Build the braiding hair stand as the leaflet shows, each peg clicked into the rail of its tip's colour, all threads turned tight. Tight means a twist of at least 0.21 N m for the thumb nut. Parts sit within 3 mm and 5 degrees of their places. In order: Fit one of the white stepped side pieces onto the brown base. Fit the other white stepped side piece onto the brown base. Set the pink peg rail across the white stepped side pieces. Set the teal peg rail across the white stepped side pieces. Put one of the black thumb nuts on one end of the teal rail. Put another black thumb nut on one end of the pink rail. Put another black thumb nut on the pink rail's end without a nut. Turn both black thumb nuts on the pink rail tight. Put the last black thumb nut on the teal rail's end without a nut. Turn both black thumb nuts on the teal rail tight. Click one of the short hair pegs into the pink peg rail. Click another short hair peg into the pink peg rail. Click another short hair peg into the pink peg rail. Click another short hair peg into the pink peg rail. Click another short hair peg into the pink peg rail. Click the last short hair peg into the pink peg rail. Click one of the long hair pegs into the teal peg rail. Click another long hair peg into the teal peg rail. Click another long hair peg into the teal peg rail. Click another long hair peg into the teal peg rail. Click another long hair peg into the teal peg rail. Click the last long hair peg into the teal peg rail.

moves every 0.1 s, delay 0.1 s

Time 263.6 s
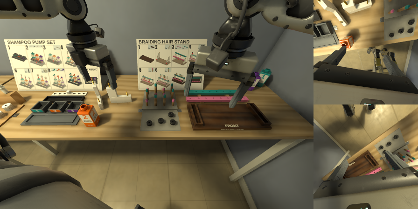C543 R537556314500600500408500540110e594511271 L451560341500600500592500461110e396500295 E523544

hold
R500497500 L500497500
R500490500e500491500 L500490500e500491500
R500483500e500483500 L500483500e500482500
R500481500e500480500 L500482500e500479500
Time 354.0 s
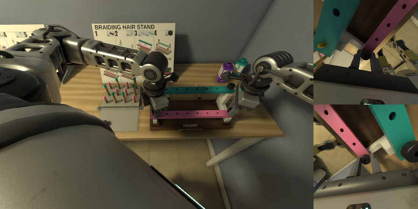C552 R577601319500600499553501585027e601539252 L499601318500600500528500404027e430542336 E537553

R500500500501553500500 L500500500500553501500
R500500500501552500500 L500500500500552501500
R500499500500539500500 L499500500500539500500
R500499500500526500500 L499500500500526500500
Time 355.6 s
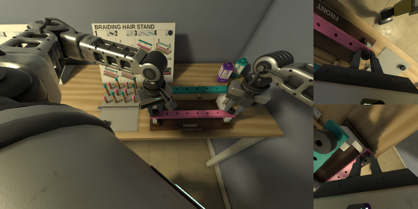C552 R577601319500600500577500436027e601541251 L499601318500600500401500485027e430538336 E537553

R500499500500553500500e500500500 L500500500501553500500
R500499500500552500500 L500499500501552500500
R500499500500539500500 L500499500500539500500
R500500500500526500500 L500499500500526500500
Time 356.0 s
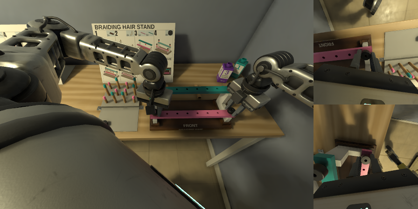C552 R577601319500600500527500404027e601542251 L499601318500600500410500545027e430538337 E537553

R500500500500519500500 L500500500501519500500
R500499500500518500500 L500500500501518500500
R500499500500518500500 L500499500500518500500
R500500500500520500500 L500499500500520500500
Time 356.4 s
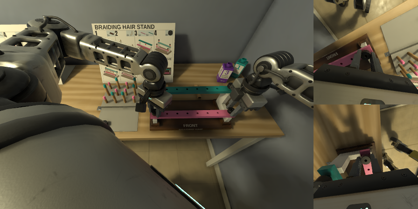C552 R577601319500600500499500400027e600543251 L499601318500600500427500568027e430537337 E537553

R500500500500532499500 L500499500500532500500
R500500500500544500500 L500500500500544500500e502495501
R500500500500538500500 L500500500500538500500
R500500500500526500500 L500499500501526500500
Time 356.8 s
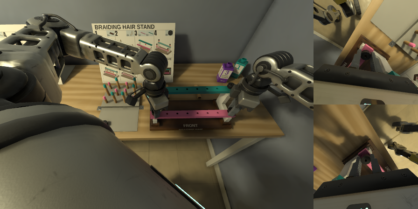C552 R577601319500600500449500414027e600544251 L499601318500600500470500595027e431536337 E537553

R500499500500519500500 L500499500500519500500
R500499500500518500500 L500499500500518500500
R500499500500518500500 L500499500500518500500
R500500500500517500511 L500499500501517500511
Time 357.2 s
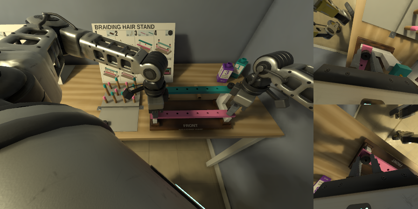C552 R577601319500600500427500432027e600544251 L499601318500600500498500600027e431536337 E537553

R500500500500511500500 L500499500501511500500
L500500500500505500500
R500500500500501500500
R500500500500502500500 L500500500500501500500
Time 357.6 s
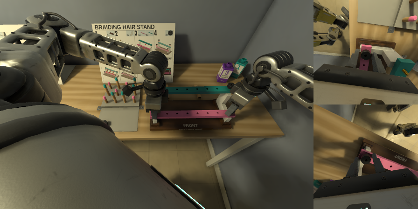C552 R577601320500600500420500440038e600545251 L499601318500600500509500600038e431536337 E537553

L500500500500501500500
R500500499500497500500 L500500500500498500500
R500500499500478500500 L500500500500478500500
R500500500500458500500 L500500500500457500500
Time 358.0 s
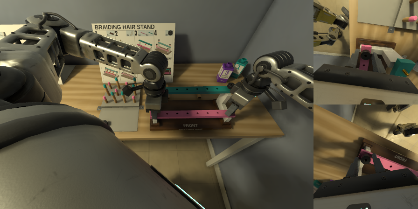C552 R577601319500600500428500431038e600544251 L499601318500600500497500600038e431536337 E537553

R500500500500447500500 L500500500500447500500e500501500
R500500501500445500500 L500500500500445500500
R500500500500445500500 L500500500500445500500
R500500500500445500500 L500500500501445500500
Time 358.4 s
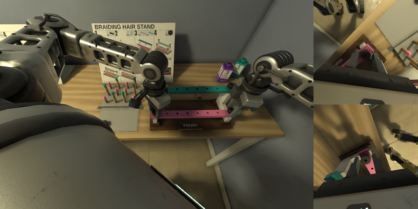C552 R577601319500600500499500400038e600542252 L500601318500600500426500568038e431537337 E537553

R500500500500445500500 L500500500501445500500
R500500500500445500500 L500500500500446500500e499500500
R500500500500445500500 L500500500500446500500
R500499500500446500500 L500500500500445500500
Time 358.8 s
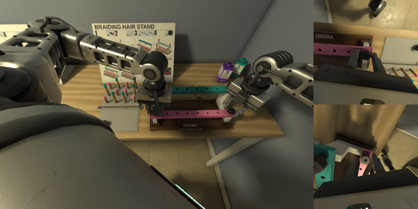C552 R577601319500600500573500431038e601541252 L499601318499600500400499493038e431538337 E537553

R500500500500446500500 L500500500500445500500
R500500500500445500500 L500500500501445500500
R500500500500445500500 L500500500501445500500
R500500500500445500500 L500500500500445499500
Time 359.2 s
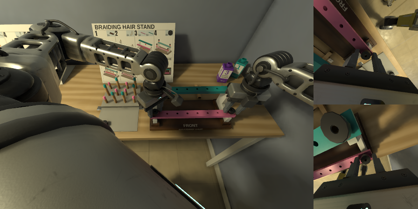C552 R577601319500600500600500505038e601540252 L499601318499600501437500422038e430540336 E537553

R500500500500445500500 L500500500500445499500e500501499
R500500500500445500500 L500500500500445500500
R500500500500445500500 L500500500500445500500
R500500500500445500500 L500500500500445500500
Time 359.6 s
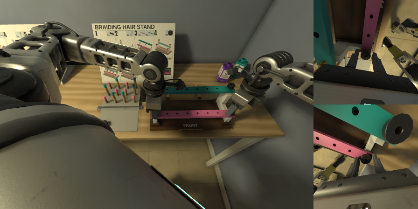C552 R577601319500600500565500576038e601538252 L499601318500600500513501401038e430541336 E537553

R500500500500445500500 L500500500500445500500
R500500500500448500500 L500500500500448500500e499501500
R500500500500460500500 L500500500500461499500
R500500500500474500500 L500500500500474499500
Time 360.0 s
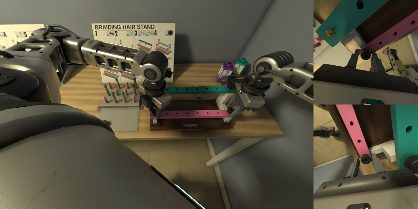C552 R577601319500600500498500600038e601538252 L499601318500600500575500434038e430542336 E537553

R500500500500481500500 L500500500500480500500
R500500500500482500500 L500500500500482500500
R500500500499482500500 L500500500500482500500
R500499500499482500500 L500500500500482500500
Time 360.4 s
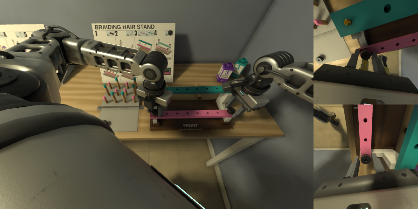C552 R577601319500600500470500595038e601537252 L499601318500600500591500459038e430543335 E537553

R500500500500482500500 L500500500500482500500
R500500500500482500500 L500500500500482500500
R500500500500482500500 L500500500500482500500
R500500500500482500500 L500500500500483500500
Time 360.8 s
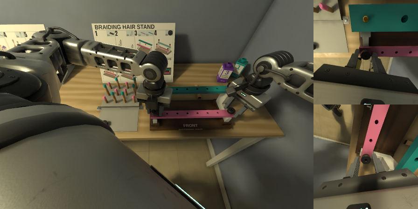C552 R577601319500600500445500584038e601537252 L499601318500600500599500485038e430544335 E537553

R500500500500482500500 L500500500500483500500
R500500500500480500500 L500500500500480500500
R500500500500467500500 L500500500500467500500e500500500
R500500500500454500500 L500500500500453500500
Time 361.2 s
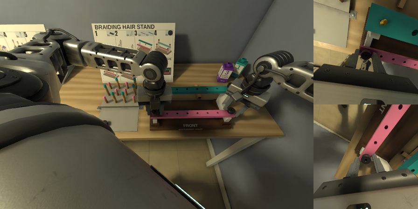C552 R577601319500600500419500559038e601537252 L499601318500600500598500520038e430544335 E537553

R500500500500447500500 L500500500500446500500
R500500500500449500500 L500500500500449500500
R500500500500468500500 L500500500501468500500
R500500500500488500500 L500500500501488500500
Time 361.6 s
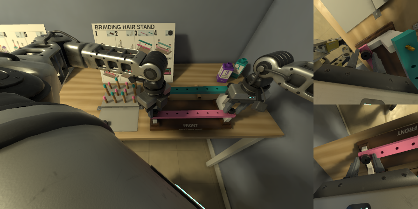C552 R577601319500600500400500497038e601536252 L499601318500600500564500577038e430546335 E537553

hold
hold
R500500500500502500462 L500500500500503500462
R500500500500507500500 L500500500500508500500
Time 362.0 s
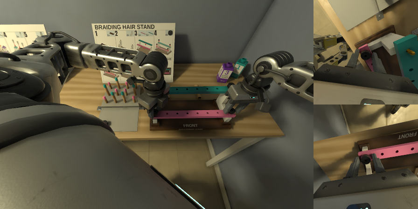C552 R577601319500600500400500495036e601536252 L499601318500600501564500577027e430546335 E537553

R500500500500525500500 L500500500499525500500e500496501
R500500500500544500500 L500500500499543500500
R500500500500553500500 L500500500500552500500
R500500500500554500500 L500500499500554500500
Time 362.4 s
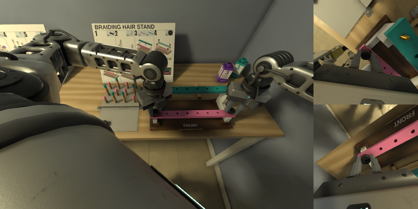C552 R577601319500600500412500548026e601537252 L499601318500600501594500533027e429544335 E537553

R500500500500554500500 L500500500500554501500e501495502
R500500500500554500500 L500500500500554501500
R500500500500555500500 L500500500500555501500
R500500500500555500500 L499500500500555501500
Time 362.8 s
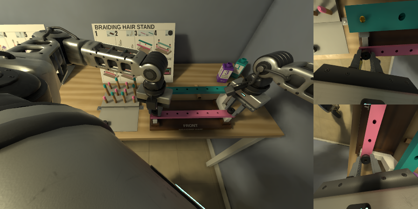C552 R577601319500600500474500597026e601538252 L500601318500600501589500455027e430543335 E537553

R500500500500554500500 L499500500500554501500
R500500500500554500500 L499500500500554501500e501494502
R500500500500554500500 L499500500500554501500
R500500500500552500500 L499500500500552501500
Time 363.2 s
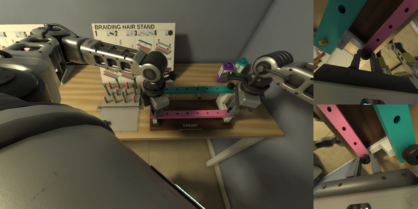C552 R577601320500600500551500586026e601538252 L500601318500600500529500404027e430541336 E537553

R500500500500540500500 L499500500500539501500
R500500499500526500500 L499500500500526501500
R500500499500519500500 L499500500501520501500
R500500500500518500500 L499500500501518501500
